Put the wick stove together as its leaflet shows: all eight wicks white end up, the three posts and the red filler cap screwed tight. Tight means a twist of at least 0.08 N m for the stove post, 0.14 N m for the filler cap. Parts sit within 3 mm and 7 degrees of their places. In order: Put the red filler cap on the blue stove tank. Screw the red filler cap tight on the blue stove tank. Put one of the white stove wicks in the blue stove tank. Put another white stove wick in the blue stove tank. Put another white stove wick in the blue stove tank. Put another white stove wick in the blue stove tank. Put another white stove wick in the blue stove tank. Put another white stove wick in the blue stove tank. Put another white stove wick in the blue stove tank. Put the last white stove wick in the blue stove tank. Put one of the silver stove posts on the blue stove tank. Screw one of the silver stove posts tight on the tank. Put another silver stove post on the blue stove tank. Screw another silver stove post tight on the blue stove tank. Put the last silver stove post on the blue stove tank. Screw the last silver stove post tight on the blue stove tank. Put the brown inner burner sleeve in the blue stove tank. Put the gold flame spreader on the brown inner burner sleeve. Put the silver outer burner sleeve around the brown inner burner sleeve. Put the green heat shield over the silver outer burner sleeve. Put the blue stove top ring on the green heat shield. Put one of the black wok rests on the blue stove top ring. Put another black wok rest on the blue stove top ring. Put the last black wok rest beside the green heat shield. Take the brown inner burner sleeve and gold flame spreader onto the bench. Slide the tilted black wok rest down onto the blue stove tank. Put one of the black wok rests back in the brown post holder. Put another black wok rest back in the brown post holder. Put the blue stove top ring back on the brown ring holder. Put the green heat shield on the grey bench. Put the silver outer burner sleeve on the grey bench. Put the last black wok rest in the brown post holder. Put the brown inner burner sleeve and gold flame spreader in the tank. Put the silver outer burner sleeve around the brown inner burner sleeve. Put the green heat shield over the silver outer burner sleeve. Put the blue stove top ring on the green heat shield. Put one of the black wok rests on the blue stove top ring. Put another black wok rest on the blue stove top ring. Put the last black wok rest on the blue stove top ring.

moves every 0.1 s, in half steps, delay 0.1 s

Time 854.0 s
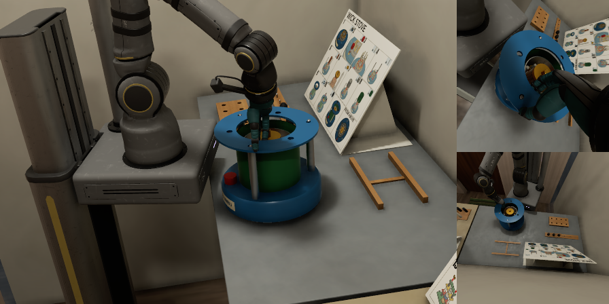C526 R504630526488594469522533592032t512514604i519561605m505557605e448538550

Rt501506499i500497499m500498499
Rt501500500i500499500m500499500
Rt500499500i500501500m500501500
Rt500498500i500502500m500502500
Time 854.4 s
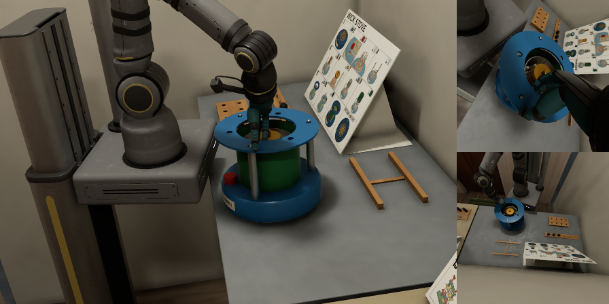C526 R504630526488594469522533592034t512513604i519562605m505558605e448538550

Rt500498500i500502500m500503500
Rt500497500i500502500m500503500
Rt501491500i500509500m500514500
Rt501489500m500517500
Rm500518500
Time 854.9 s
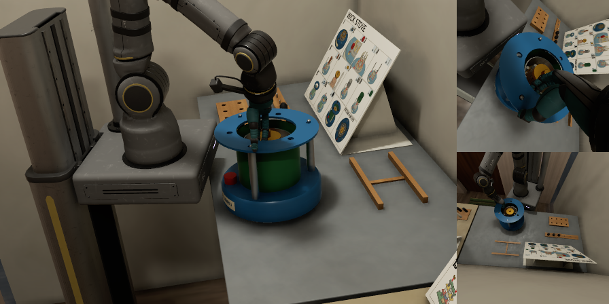C526 R504630526488595470522532592045t512508604i519568605m505563605e448538550

Rt500499501m500509500
Rt500503500m500499500
hold
Rm500496500
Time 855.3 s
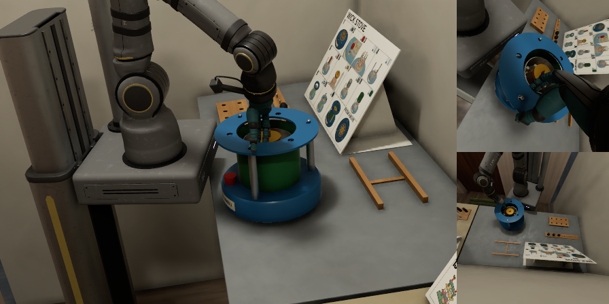C526 R504630526488595470522532592057t512504604i519572605m505576605e448538550

Rt500501500
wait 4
R504500497
hold
hold
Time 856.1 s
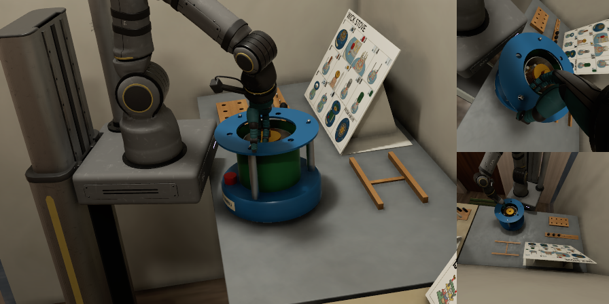C526 R504630526488595470522532592054t512506604i519573605m505573605e448538550

hold
R500482500t500504500i501497500m500497500
R502464502500502500500t500506500i501495500m500495500
R508454509500504500500
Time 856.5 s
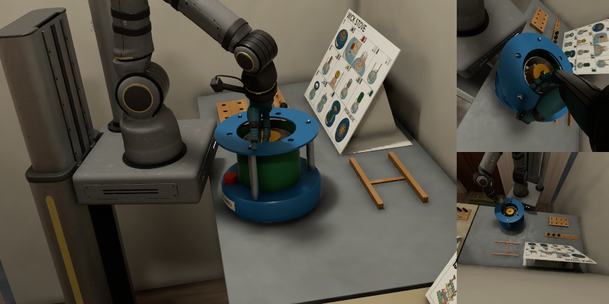C526 R504628526488595470522532592051t512507604i520571605m505572605e448538550

R516460517502508500500t500505500i500495500m500495500
R531472532502514500500t500504500i500495500m500495500
R545486548504522497500t500504500m500495500
R560492565505528497500t500504500m500499500
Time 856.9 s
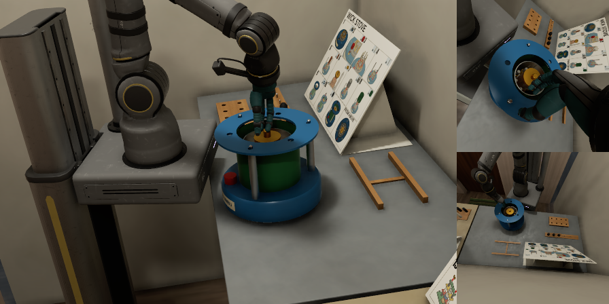C526 R507622530487595471528532591039t513513604i520565605m505565605e445538550

R571494577507534496500t500501500m500499500
R579496588509538494500t500502500i499498500m500499500
R582498593509540494500t501507499i499495499m500495499
R576502591509538492500t500501500i500499500m500499500
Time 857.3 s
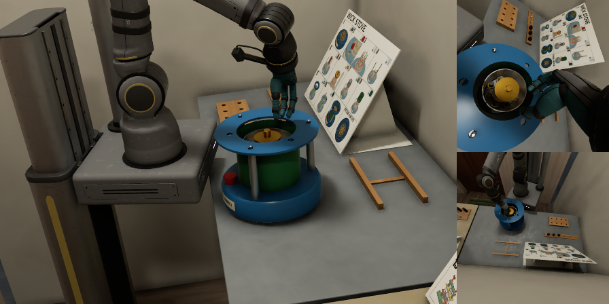C526 R519621544484596478547527584035t513516604i520563605m505563605e448538551

R568502582507534494500t500499500i500501500
R555504568505528495500
R543504552505522495500
R527504531503514495500
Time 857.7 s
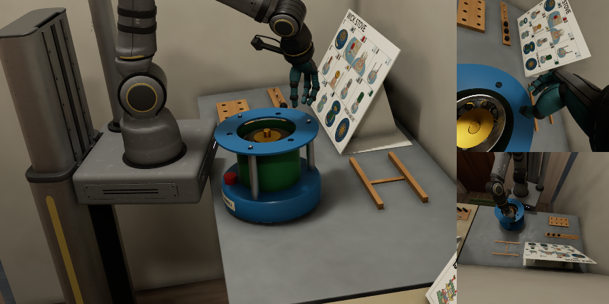C526 R531621559482597484563523574033t513516604i520563605m505563605e453539553

hold
hold
hold
hold
B492502500
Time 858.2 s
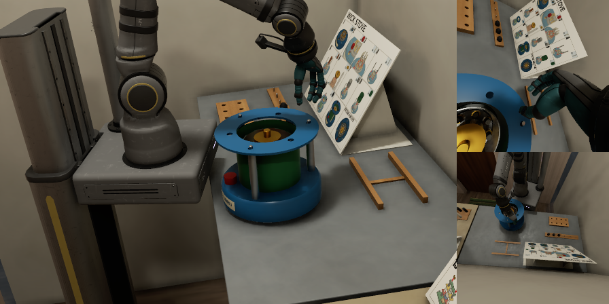C526 R533622562483598486567521571034t513516604i520563605m505563605e454539553

B479506500
B463511500
R493496504 B451515500
B443517500
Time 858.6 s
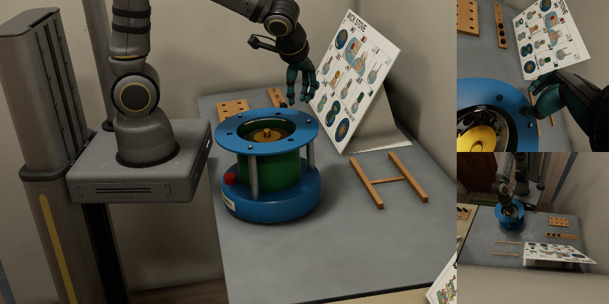C526 R527622564483598487567521571034t513516604i520563605m505563605e447539556

B441517500
B445516500
B453513500
B465510500
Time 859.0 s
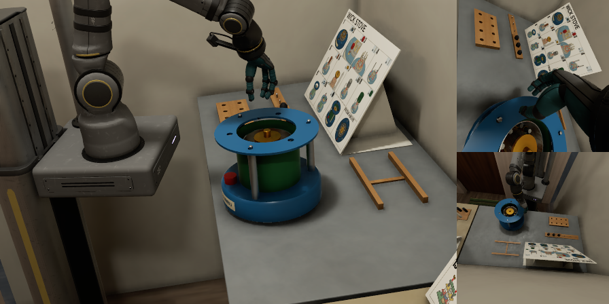C526 R504622575484598486567521571034t513516604i520563605m505563605e426539566

B480506500
hold
hold
hold
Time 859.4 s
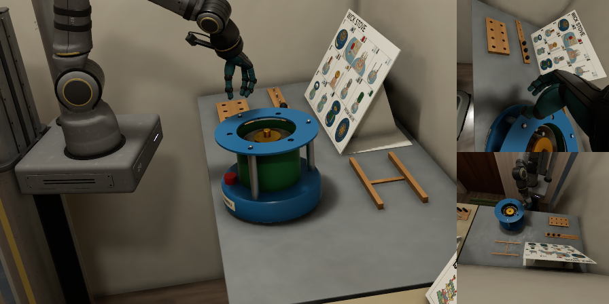C526 R495622579484598486567521571034t513516604i520563605m505563605e417539570

hold
hold
hold
hold
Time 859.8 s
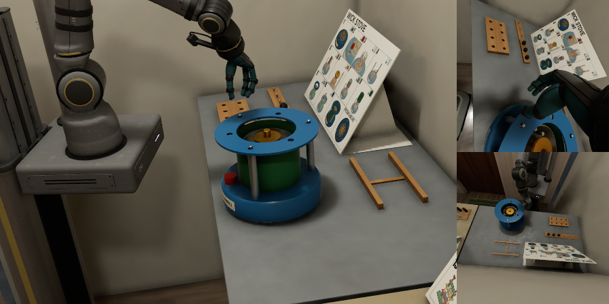C526 R495622579483598486567521571034t513516604i520563605m505563605e416539570

R504500501
R519498514503502493500
R546498536509504486500
R576496562515508474500
R605494587520512467500
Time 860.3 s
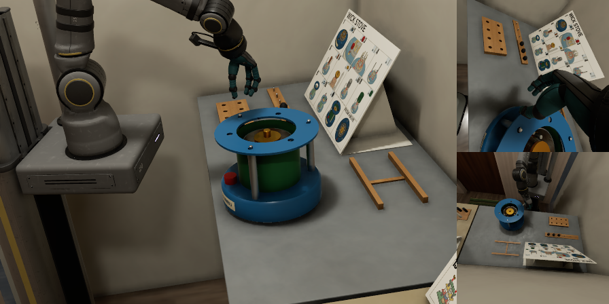C526 R498622581487598488568518571034t513516604i520563605m505563605e418539570

R626494609525518460500
R637494623528526458500
R639500629528536459500e572530542
R628510627527548464500e572538555
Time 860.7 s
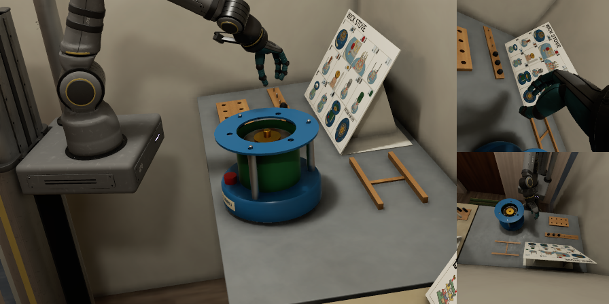C526 R519621599507600502576494565034t513516604i520563605m505563605e428542574

R608530621523556475500e570544563
R581554608518562486500e566550562
R548576594512564500500e560556563
R515592583507562513500e550558563
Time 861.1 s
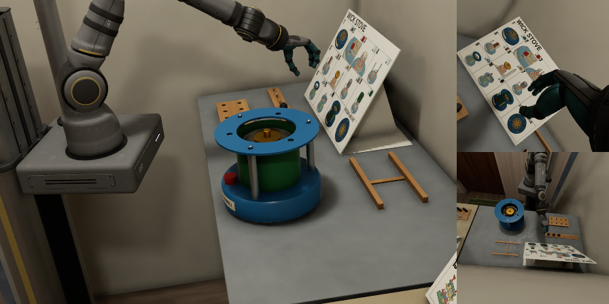C526 R540626621525596511589473536034t513516604i520563605m505563605e440549584

R482604571501558524500e539558563
R457608558496550531500e529556563
R441602549495540534500e519550555
R440584537494530530500e513540542
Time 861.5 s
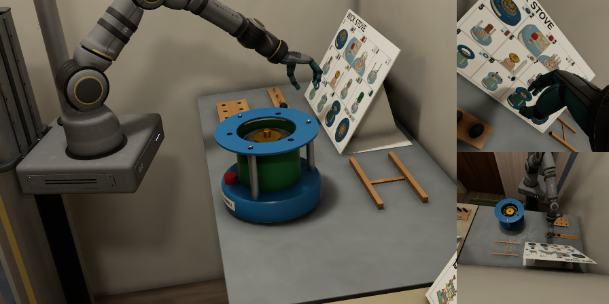C526 R539643634516599505599484502034t513516604i520563605m505563605e448559595

R450560525495520524500e508530529
R468536513497512515500e504518518
hold
hold
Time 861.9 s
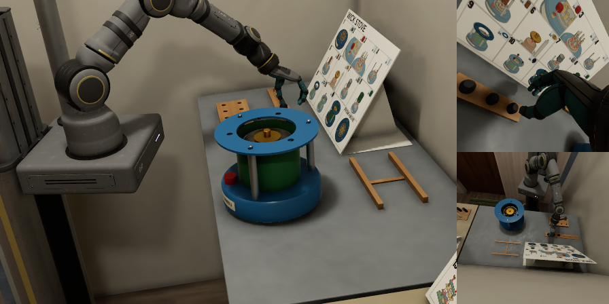C526 R529656639501600500599499487034t513516604i520563605m505563605e450565601

R500498498
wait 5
R499498496
hold
hold
R500498498
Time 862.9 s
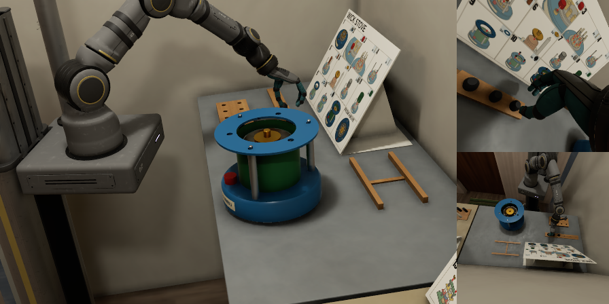C526 R528656639500600500599500487034t513516604i520563605m505563605e450565601

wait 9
R500510498
R500522498
R500538498
R500544498
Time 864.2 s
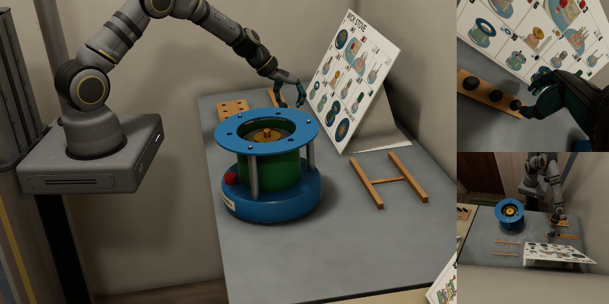C526 R528658639500600500599500487034t513516604i520563605m505563605e450566602

R499546496
R499542496t500502500i500498500m500498500
R500534498t500504500i500496500m500496500
R500526498i500496500m500496500
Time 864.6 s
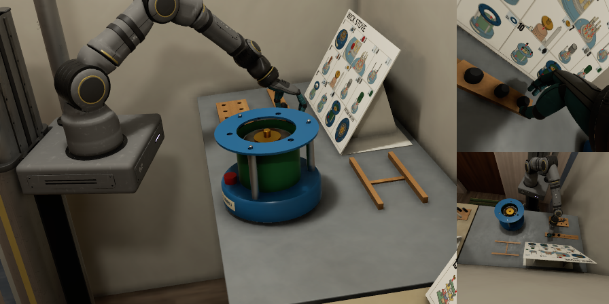C526 R528666639500600500599500487033t513516604i520563605m505562605e451570604

Rt500504500i500496500m501496500
R500506498t500503500i500496500m501496500
R500500498t500503500i500496500m500496500
Rt500503500i500496500m500495500
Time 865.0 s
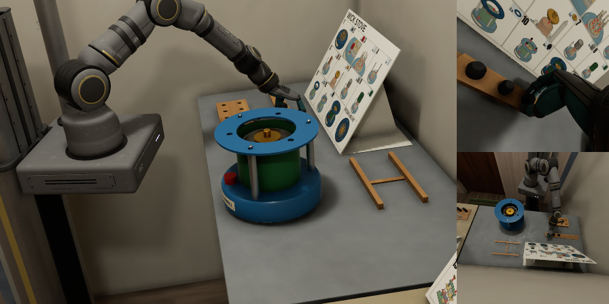C526 R528669639500600500599500487024t513521604i520558605m506557605e452572606

Rt500503500i500496500m500495500
Rt500499500i500496500m500501500
Ri500495500m500501500
Rt500503499i500500499m500498499
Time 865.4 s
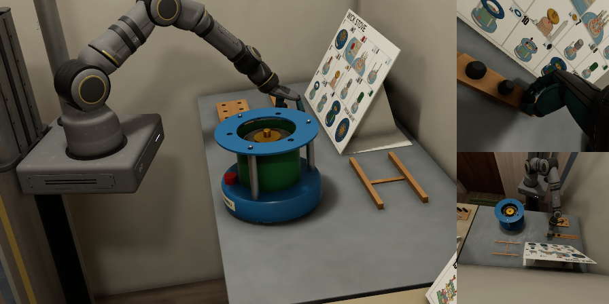C526 R528669639500600500599500487020t513521605i520553605m506555606e452572606

Rt500509498i500498499m500494498
Rt501510498
Rt500507499m500496499
R500496498t500509498i499497499m499495498
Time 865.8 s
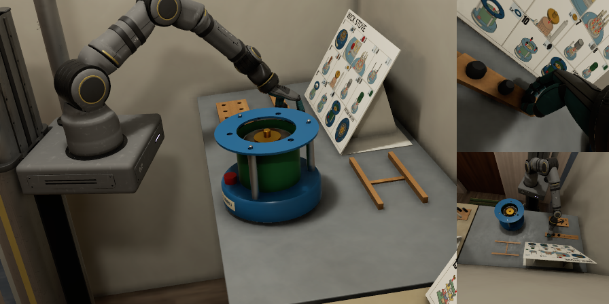C526 R528669639500600500599500487018t513523604i520553605m506554605e452572606

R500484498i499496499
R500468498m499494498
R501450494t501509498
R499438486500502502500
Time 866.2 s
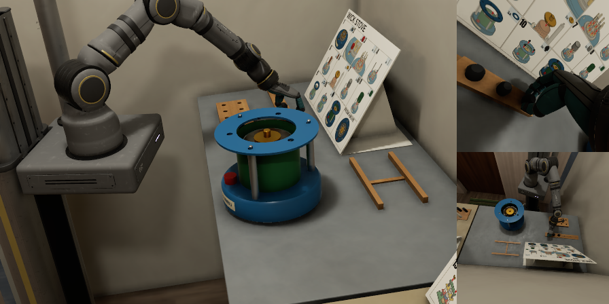C526 R528666639500600500599500487017t513523604i520552605m505554605e451571605

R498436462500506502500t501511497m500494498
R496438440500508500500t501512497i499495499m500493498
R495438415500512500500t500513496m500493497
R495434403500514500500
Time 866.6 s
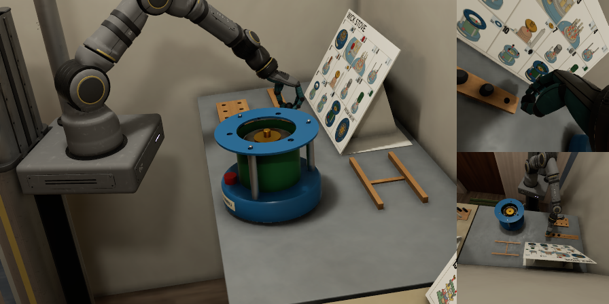C526 R528655632500600500599500483017t513523604i520552605m505554605e449563600

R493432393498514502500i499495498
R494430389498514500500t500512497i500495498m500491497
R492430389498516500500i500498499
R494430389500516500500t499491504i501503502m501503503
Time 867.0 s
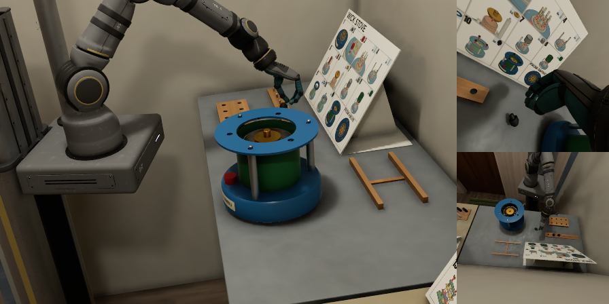C526 R527644614500600500597500475000t513535601i519547603m505546602e443553591

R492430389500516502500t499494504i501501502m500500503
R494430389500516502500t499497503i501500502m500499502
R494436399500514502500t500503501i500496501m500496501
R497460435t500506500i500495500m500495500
